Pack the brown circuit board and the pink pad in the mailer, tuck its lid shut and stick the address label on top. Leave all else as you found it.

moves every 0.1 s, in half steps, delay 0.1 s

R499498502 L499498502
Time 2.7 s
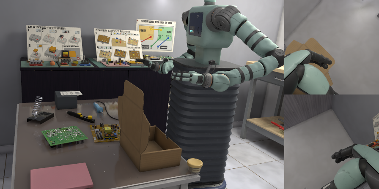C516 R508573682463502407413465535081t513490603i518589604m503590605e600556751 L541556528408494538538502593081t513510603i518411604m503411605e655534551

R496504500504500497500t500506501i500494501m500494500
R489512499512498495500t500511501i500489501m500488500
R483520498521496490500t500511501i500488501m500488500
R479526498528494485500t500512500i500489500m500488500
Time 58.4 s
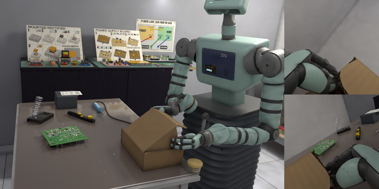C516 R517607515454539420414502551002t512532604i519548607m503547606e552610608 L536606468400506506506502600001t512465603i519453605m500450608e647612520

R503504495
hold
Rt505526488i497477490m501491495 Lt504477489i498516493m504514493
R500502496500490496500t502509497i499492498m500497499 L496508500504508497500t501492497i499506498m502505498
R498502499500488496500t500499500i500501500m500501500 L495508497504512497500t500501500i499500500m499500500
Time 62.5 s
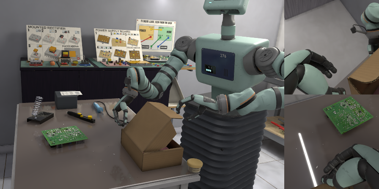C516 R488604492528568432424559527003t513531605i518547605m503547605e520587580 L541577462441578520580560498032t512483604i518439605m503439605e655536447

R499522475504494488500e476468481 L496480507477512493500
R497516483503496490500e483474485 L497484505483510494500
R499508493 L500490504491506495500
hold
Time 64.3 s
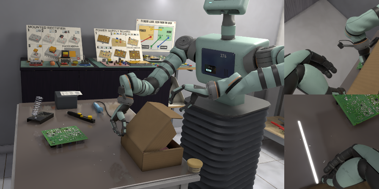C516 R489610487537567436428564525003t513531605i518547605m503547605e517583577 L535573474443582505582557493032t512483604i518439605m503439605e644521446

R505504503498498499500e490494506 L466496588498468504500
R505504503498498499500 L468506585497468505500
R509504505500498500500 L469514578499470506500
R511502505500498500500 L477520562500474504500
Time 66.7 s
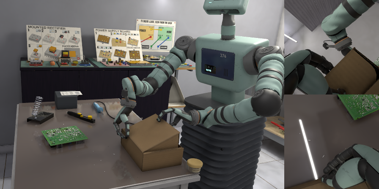C516 R492613488539567437427565524002t513532604i518546605m503547605e516584580 L528603501423560479558580516035t513484604i517437605m504437605e606561456

L505508503504500484500t500498500i500503500m500501500
L504504502505500482500
L504502502506500480500
L504504502506500480500e491474495
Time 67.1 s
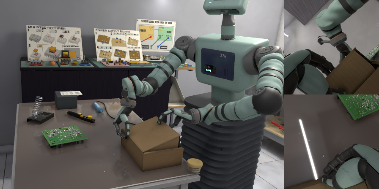C516 R492613488539567437427565524002t513532604i518546605m503547605e516584580 L530605501431570481568571518033t513483604i517437606m504437605e606558455

L505510503506500479500t500500501i501501500
L507516504506500480500m499501500
Rt500501500i500499500m500498500 L507524504504500488500i501501499
R502496501 L505528503
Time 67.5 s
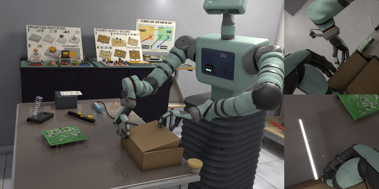C516 R492613488539567437427565524002t513532604i518546605m503547605e516584580 L531609502441579484576562521033t513483605i518437606m503437605e605555454

R493490496 L504526502499500502500i500502499
R484480492 L504522502497500505500m500502500e496518507
R481460493t499499500i500502500m500501500 L504516502498500508500m500502499
R486448497 L501512503498500508500i499500500m500503499
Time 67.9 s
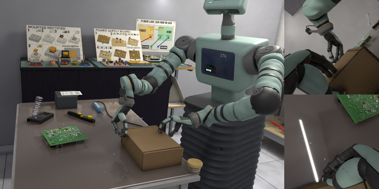C516 R489609487539567437427565524001t513532604i518546605m503546605e514581578 L531615502438577483574564520033t513483605i518439605m503437606e606560456

R494462499 L501504503i499500501
R500484500m500501500 L502500501499500502500m501504500
hold
Lm501505499
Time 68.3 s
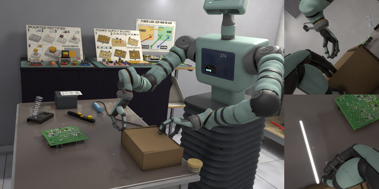C516 R488604486539567437427565524003t513531604i518547605m503547605e513579577 L531616502436575482572566519033t513483605i517438606m503437606e606561456

hold
Li500501500
R494496515501498503500t500494500i500506500m500506500 L503492504t500493500m500502500
R485494537503496508500t500489500i500511500m500511500 L508476506m500501500
R477494562506492514500 L511456505t500493499e505476489
R470494584508490520500 L516444504503500499500t500494500e508468484
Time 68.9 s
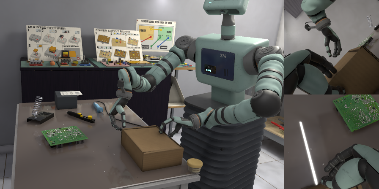C516 R486604490538569438425562523012t512527604i518552605m503552605e512580580 L532614502436575483573566520027t513479605i517439606m504439605e607561456

R464492596510488525500m500503500 L513450497509498500500t500495500e513470484
R460494599511486526500 L504470488516496499500t500496500
R460494599510486525500 L498484481521494499500t500495500
R463496598510486523500 L498488477523494498500t500497499i500504500m500502500
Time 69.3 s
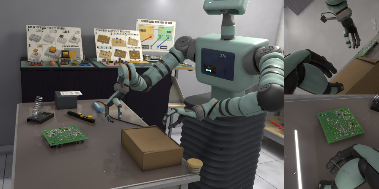C516 R477603512528580447412544519025t513521604i518558605m503559605e508585601 L534604501438577488573563527021t513472605i517439606m503438605e611554452

R462494600512486524500 L499488475523494498500t500498500m500503500
R460494599512488524500 L500488473523492498500t500498500i500507500m500505500
R461494597510488525500 L499488472523492498500i500507500m500505500
R463494598510486525500 L499490472523494498500i500507500m500505500e530486490
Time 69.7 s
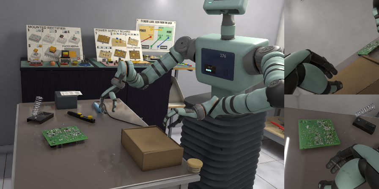C516 R468603534517588456404525513025t513521604i518558605m503559605e506585620 L534602495439579499572556542014t513469605i517444606m504442605e616549449

R463494598510486523500 L499490470523494498500i500507500m500505500e532490490
R464494596510488523500e505476590 L499490468523494498500m500506500e531490491
R463496598510488523500 L498492470523494498500m500506500e532496494
R463494598510488525500 L499490470523494498500m500506500e530494495
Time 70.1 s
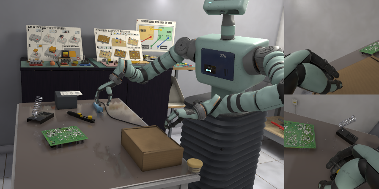C516 R461603554506593463400509505025t513521604i518558605m503559605e507582636 L533601490440579510571547553007t513468605i517451606m504447606e621547447

R463496598510488525500 L499492472523494498500e525494495
R464496596510488525500 L497492471523492498500e526500498
R464494596510488525500 L497490471522492500500e523498498
R463494598511488526500 L497492471522494500500e521496498
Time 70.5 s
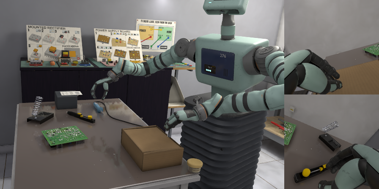C516 R451602578489595470401487494025t513520604i518558605m503559605e515572661 L532599483440577522568534565003t513468605i517452606m504453606e629546446

R463496598511488526500 L497494471523494498500e521502499
R463496598510488525500 L497494471523494498500e519502498
R464496596510488525500 L496494473523494498500
R464496596510488525500 L494494472525492499500
